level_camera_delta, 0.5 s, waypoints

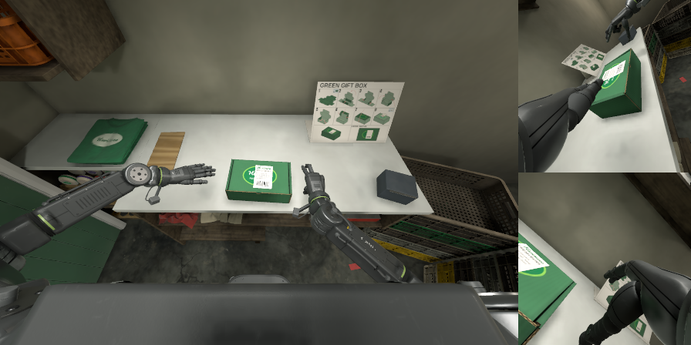R 175 558 355, -1 79 61, -1 -61 79, 81, tips 12 -10 103, 20 89 104, 6 90 106, -8 34 56, -17 33 50. L -240 570 335, 18 98 11, -85 21 -49, 25, tips 47 -87 63, 22 -120 82, 3 -129 86, -15 -122 82, -34 -104 70. Base. Head 0 55. Camera 1521, 0 82 57, 100 0 0

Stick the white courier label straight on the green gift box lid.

done
